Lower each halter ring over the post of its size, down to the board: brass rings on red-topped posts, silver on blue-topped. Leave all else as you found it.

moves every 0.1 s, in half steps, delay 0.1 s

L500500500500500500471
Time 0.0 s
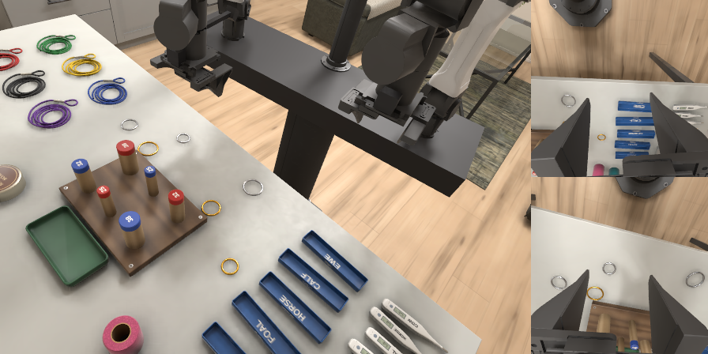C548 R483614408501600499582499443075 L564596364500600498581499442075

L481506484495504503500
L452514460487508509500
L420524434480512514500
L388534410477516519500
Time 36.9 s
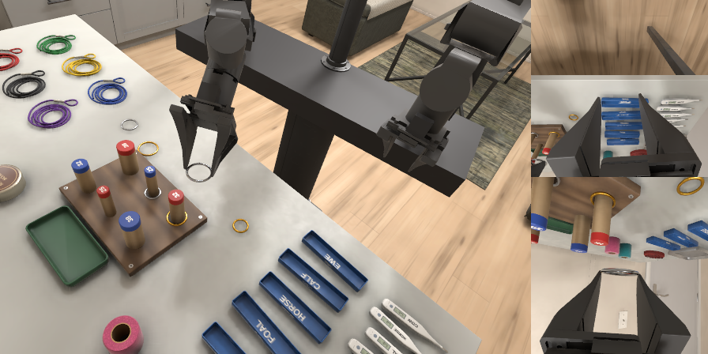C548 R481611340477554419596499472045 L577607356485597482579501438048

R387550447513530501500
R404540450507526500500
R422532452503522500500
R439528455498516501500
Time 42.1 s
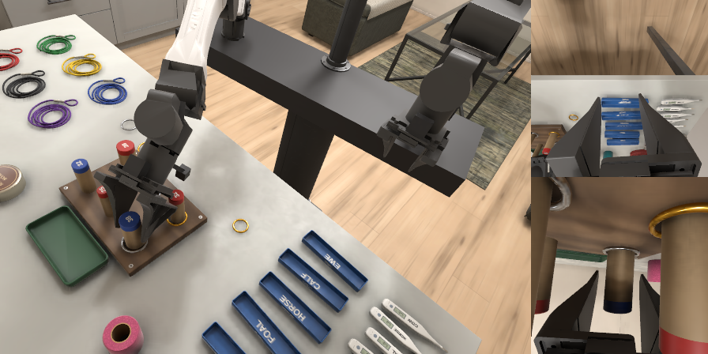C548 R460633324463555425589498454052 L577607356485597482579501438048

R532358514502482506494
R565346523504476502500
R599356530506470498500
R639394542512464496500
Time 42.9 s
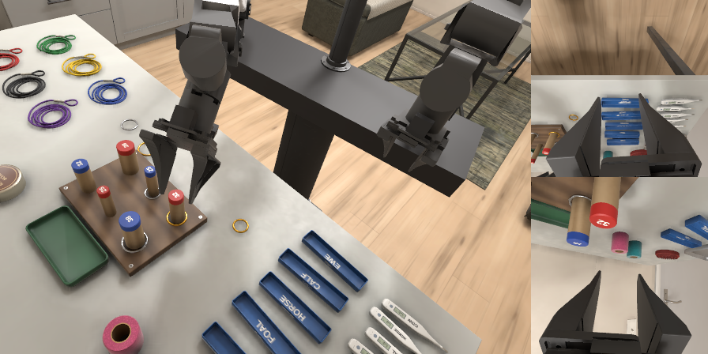C548 R487613330482561423597499476046 L577607356485597482579501438048

R630580543524462496500
R610596535519466496500
R594610529516468499500
R567614526514476500500
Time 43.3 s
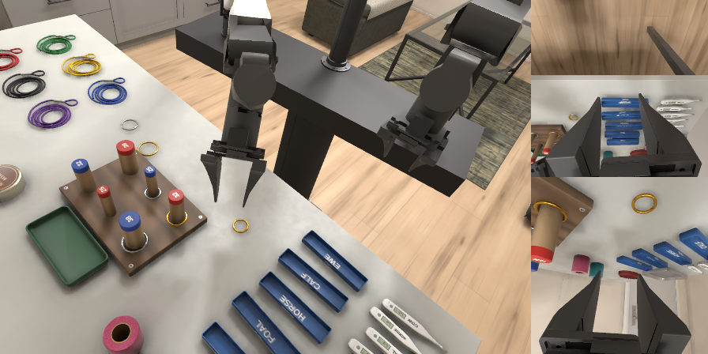C548 R504622336495569428600499492046 L577607356485597482579501438048

R542612522
R522598521511490502500
hold
R506550508
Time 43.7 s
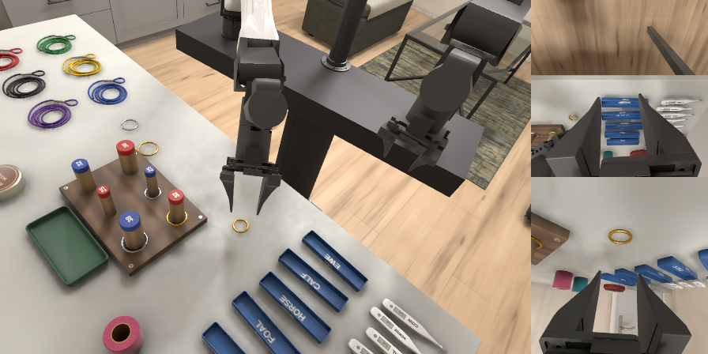C548 R509633339499573431600499497046 L577607356485597482579501438048

hold
hold
hold
R497548500498502501500
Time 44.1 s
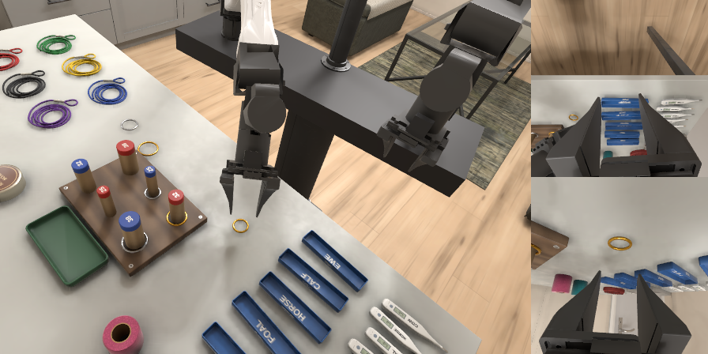C548 R509633338499572430600499497046 L577607356485597482579501438048

R492566499496508501500
R490584502
R489594508501508502500
R491588511
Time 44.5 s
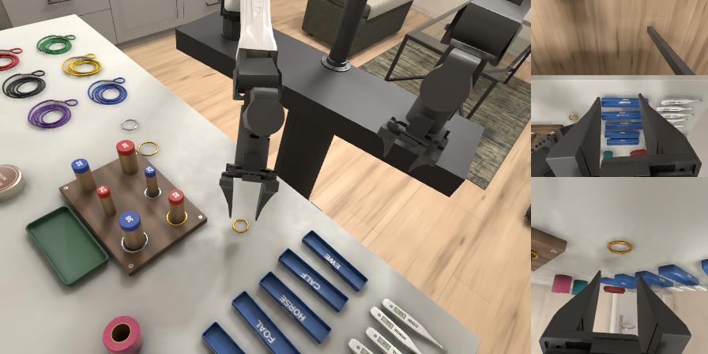C548 R508637338498570429600499496046 L577607356485597482579501438048

R494574512506506501500
R495558511
R496546508
R496544508
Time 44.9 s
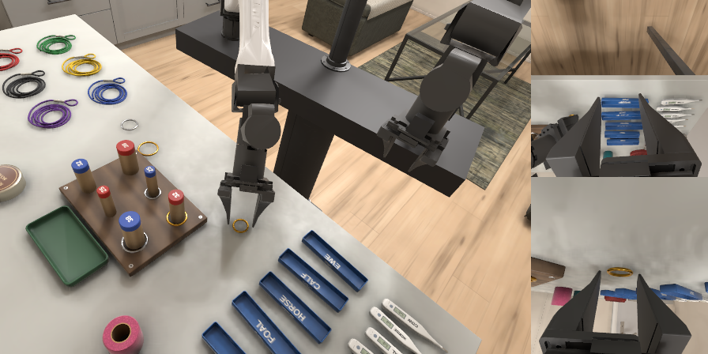C548 R508643339497571429600499495046 L577607356485597482579501438048

R494548512
R493550515
hold
hold
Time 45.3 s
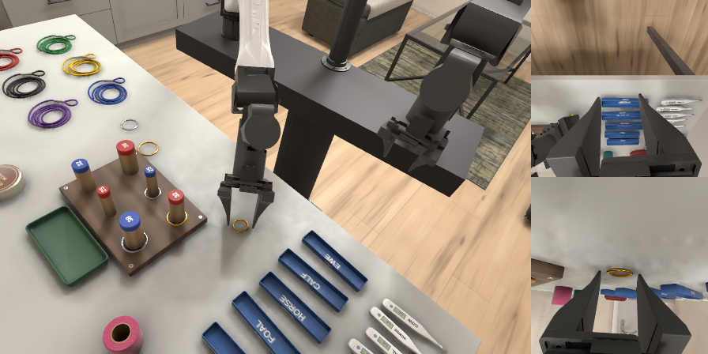C548 R508643338497570429600499495046 L577607356485597482579501438048

R496546515506504501480
hold
hold
hold
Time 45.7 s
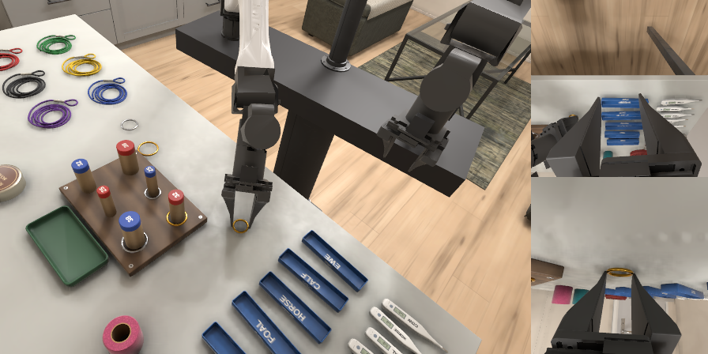C548 R508643338497569428600499495032 L577607356485597482579501438048

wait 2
R485500510506506501490
R473454504503508500500
R452412504500516500500
R427372507500524500500
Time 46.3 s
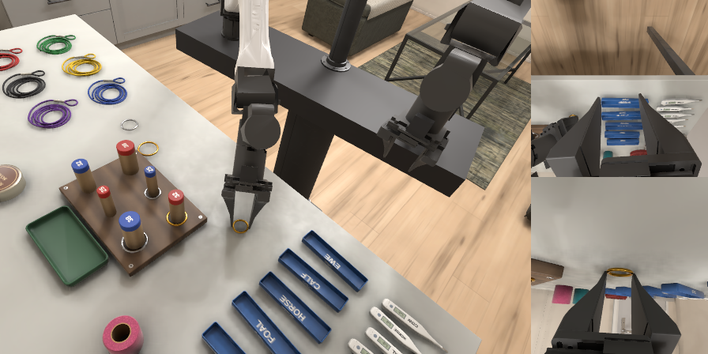C548 R507643338496570428600499494032 L577607356485597482579501438048

R396340509498532501500
R374314501494538502500
R364304495488540501500
R362324499488538501500
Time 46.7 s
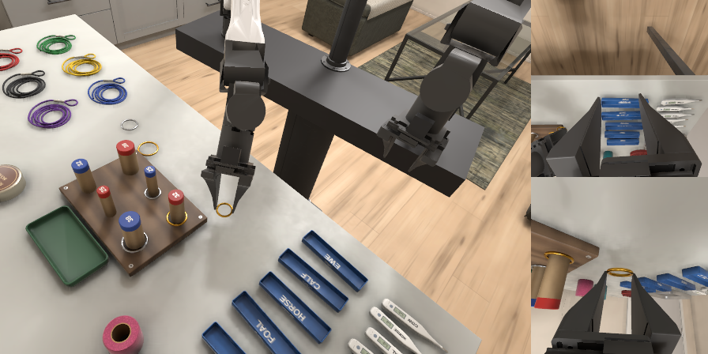C548 R493627339487571431598500481032 L577607356485597482579501438048

R358388509498538501500
R352458518507536500500
R344498524510536500500
R336518524512536499500
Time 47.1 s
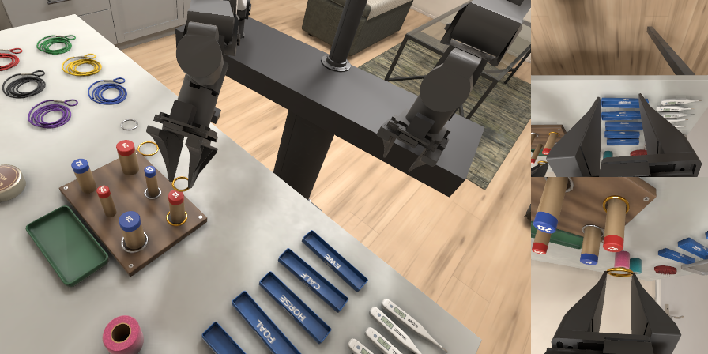C548 R473613339476568431594499466032 L577607356485597482579501438048

R342528522510534500500
R354532514507530500500
R378530500500526500500
R405524483492520503500
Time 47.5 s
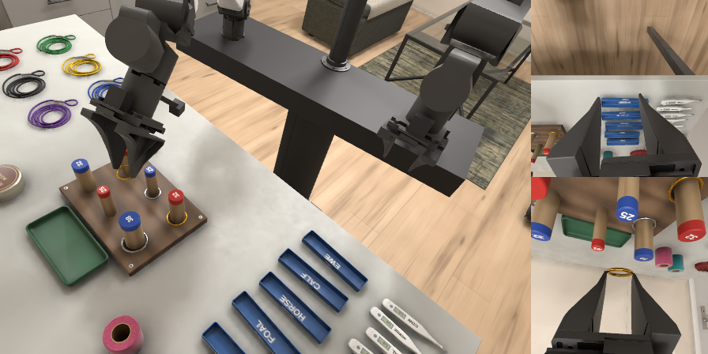C548 R451613341465568436588500452032 L577607356485597482579501438048

R436524474
R462530473491508501500
R479526473
R491522480494502502500
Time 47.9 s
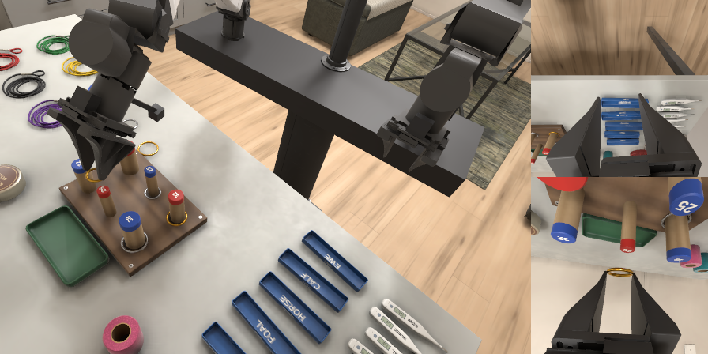C548 R444616339462567436586500448031 L577607356485597482579501438048

hold
hold
hold
hold
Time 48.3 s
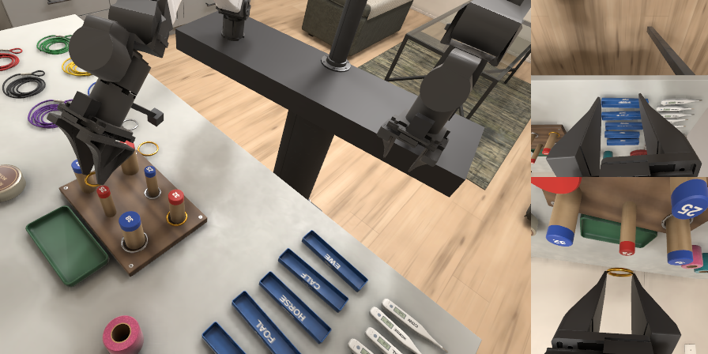C548 R444616339462566435586499448031 L577607356485597482579501438048

R507532495503492498500
R518552502509482496500
R522564504513482494500
R519572503513484494500
R516578501511492492500
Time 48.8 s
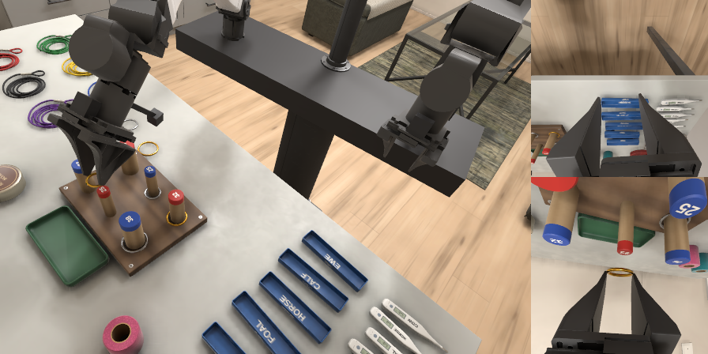C548 R445617338465566434588499452031 L577607356485597482579501438048

R510578498506498491500
R508574497506500491500
R505564497
R504550495501502494500
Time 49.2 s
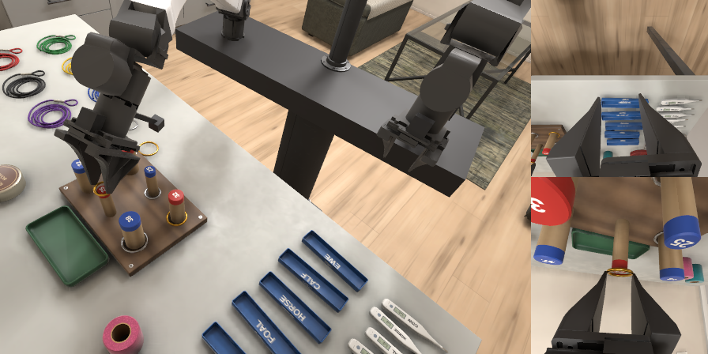C548 R446624339468570436588498453031 L577607356485597482579501438048

hold
R503538498
hold
hold
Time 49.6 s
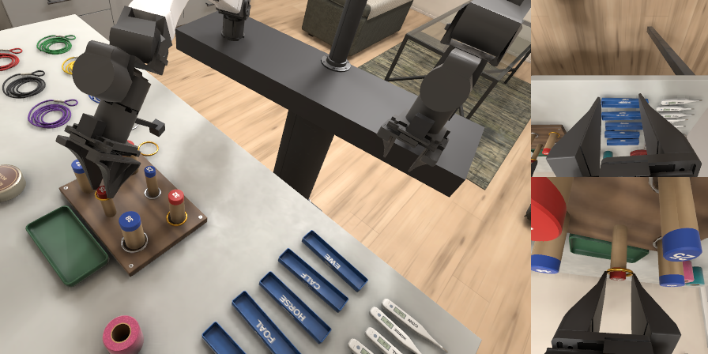C548 R446625338468569436588498453031 L577607356485597482579501438048

R496548498503506498500
R490558497502510499500
R489578498503512498500
R488594501505514497500
R491592501506512498500
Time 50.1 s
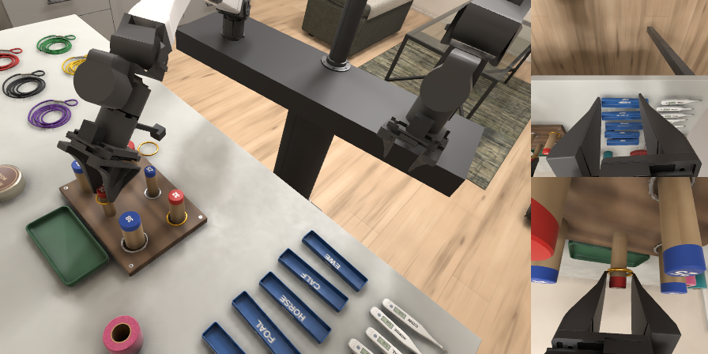C548 R446630338467570437587497451031 L577607356485597482579501438048

R491586501
R493568500
R493550497500506500500
R495538496
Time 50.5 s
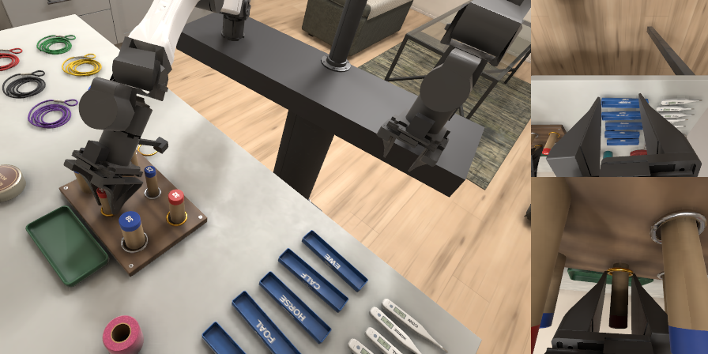C548 R445638339466572440586498449031 L577607356485597482579501438048

R494538499
R496542501502504499500
R496548505
hold
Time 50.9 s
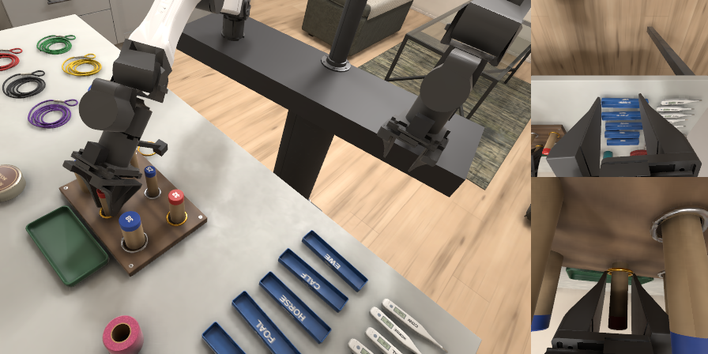C548 R445638338466571439586498449031 L577607356485597482579501438048

hold
R499538506504504499500
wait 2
R496536505504504499510
R496534505504504499508
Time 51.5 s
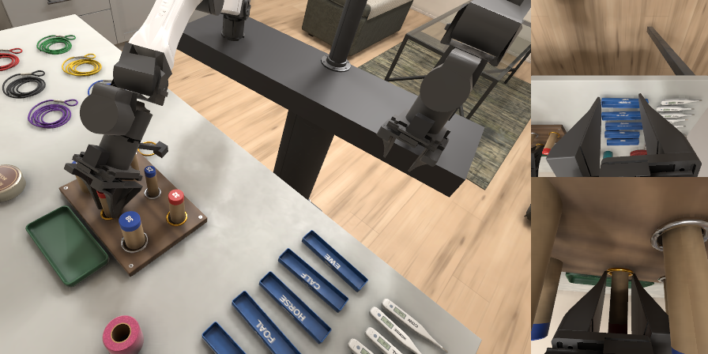C548 R445640338466572439586498449031 L577607357485597482579501438048

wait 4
R497486502501502502500
R498440501497500507500
R498390501497498510500
R502348506495496511520
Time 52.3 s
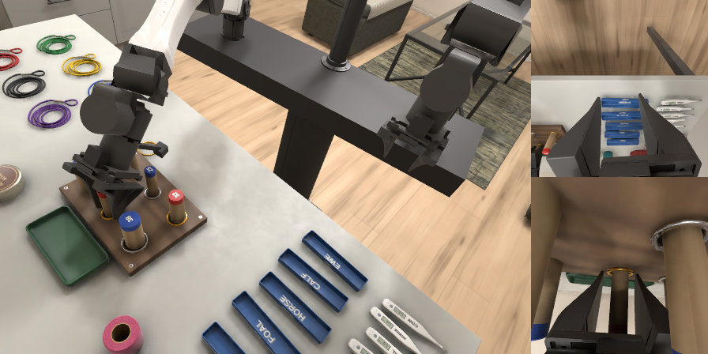C548 R445639338465572439586498449039 L577607357485597482579501438048

R504320524497490510500
R508310539498484504500
R516334572506478498500
R526386614519474489500
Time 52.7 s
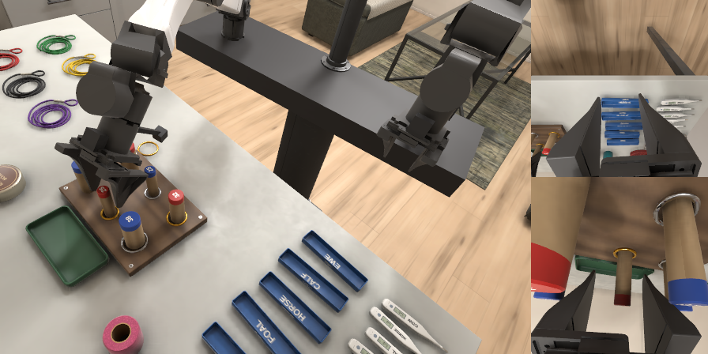C548 R445623341465571439587500451059 L577607357485597482579501438048

R531452649536470485500
R526502670547470480500
R518532673549470480500
R517540664546470482500
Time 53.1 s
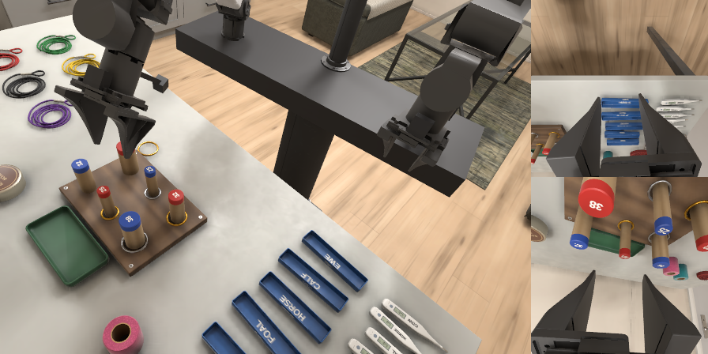C548 R449613357475578443592500461059 L577607357485597482579501438048

R516542638534470486500
R514546607523470491500
R513570581519472492500
R511594565517478493500
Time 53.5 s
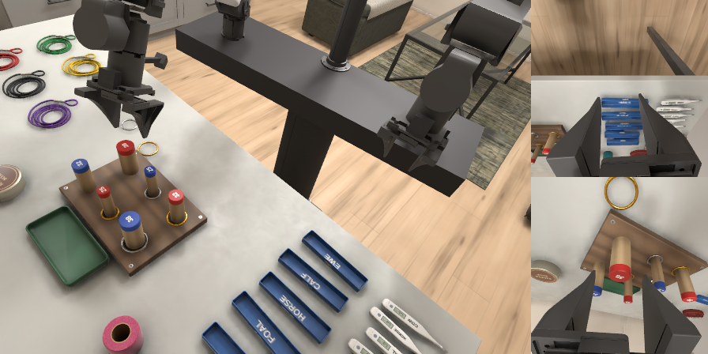C548 R450622377487590459596500470059 L577607357485597482579501438048

R508596546513484494500
R505584531508490494500
R501564516505494497500
hold
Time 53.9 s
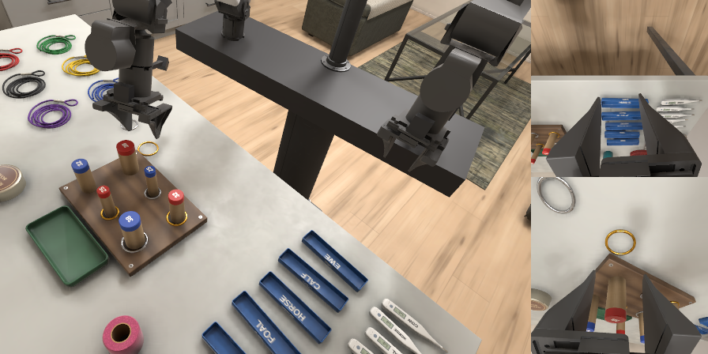C548 R452633385493593465597499477059 L577607357485597482579501438048

hold
hold
hold
hold
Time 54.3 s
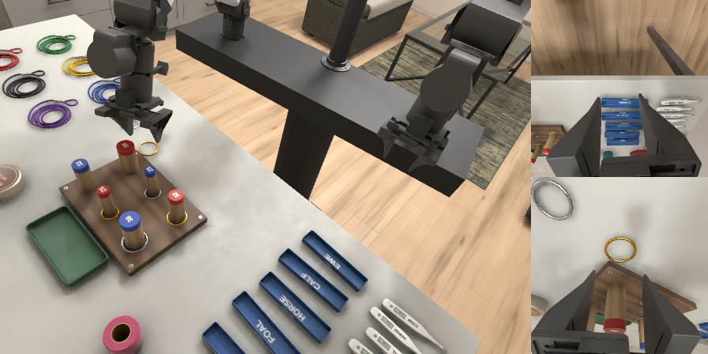C548 R452635384492593465597499477059 L577607357485597482579501438048

R496542505503500500500
R493558505501502504500
R494572509
R497580517505502504500
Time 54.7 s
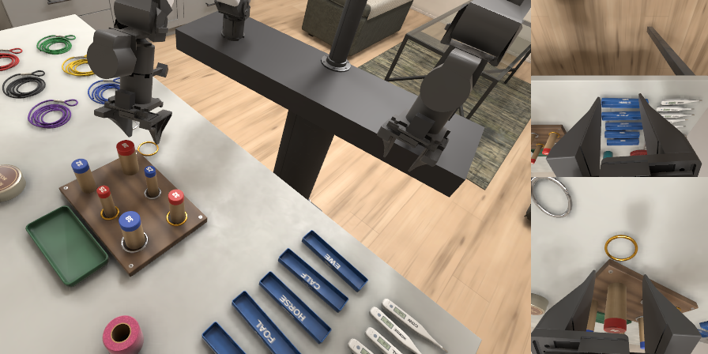C548 R452637384491593463597500477059 L577607357485597482579501438048

R498574518
R498558514506502501500
R497544510
R495538506
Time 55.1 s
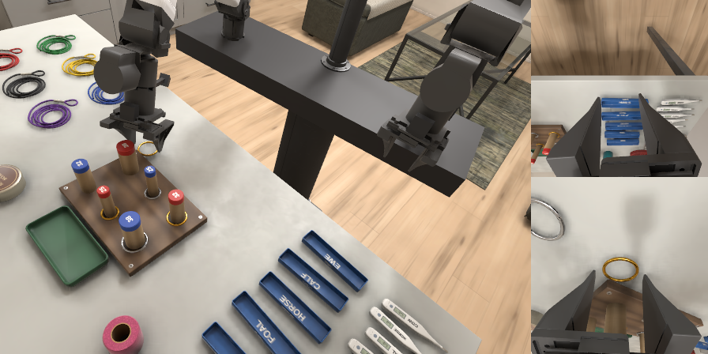C548 R452644386491593465597500477059 L577607357485597482579501438048

R497538510
R499540513506500501500
R500540514
hold
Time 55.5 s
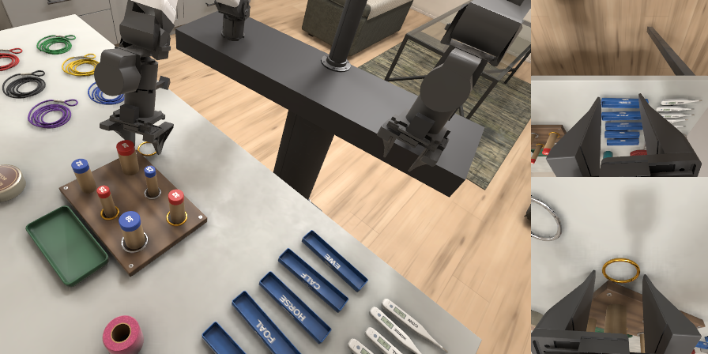C548 R452644385491593464597501477059 L577607357485597482579501438048

R499536516507500500479
hold
R499536516
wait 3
R496490512506504501490
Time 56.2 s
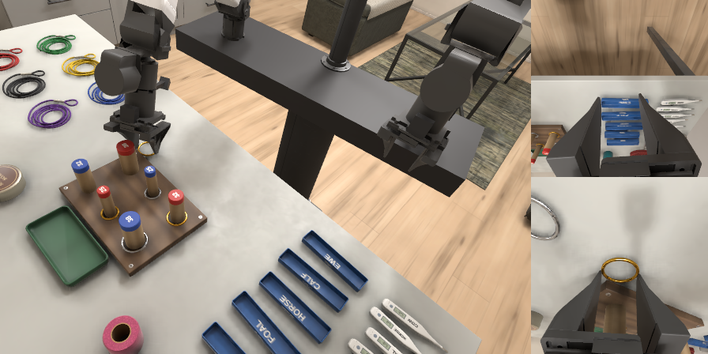C548 R452644385491593464597500477044 L577607357485597482579501438048

R497444507503508500500
R499404498503514500500
R500370490504520499500
R497356475503524500500
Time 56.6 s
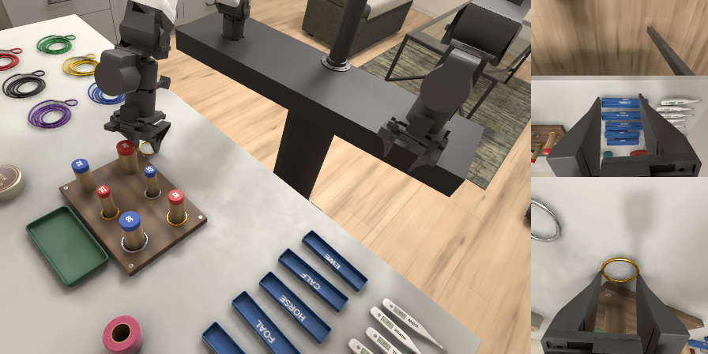C548 R453643386492594467597500475044 L577607357485597482579501438048

R492358461502528503500
R492370450500528503500
R493390444501526502500
R491430438501522502500
